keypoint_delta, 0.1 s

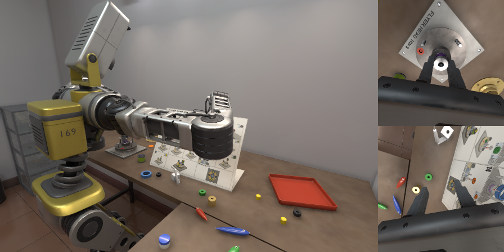R 71 306 675, -17 98 1, 8 0 100, 54. L -357 374 1023, 0 100 0, 9 0 100, 28. Base. Camera 453, 0 28 96, 100 -1 0

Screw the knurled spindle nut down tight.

R500500500 L500500500500499471500499528 B500500500
